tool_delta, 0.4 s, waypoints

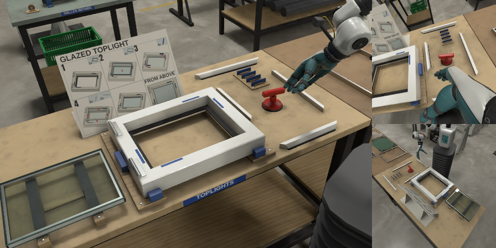R 301 613 948, -62 67 -42, -7 48 88, 96, tips 15 -12 123, 21 106 124, 4 106 125, -13 107 122, -28 104 102. Base. Camera 1697, -4 61 79, 100 6 0

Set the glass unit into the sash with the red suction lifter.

R535502503513549560500t500500500 B500500501
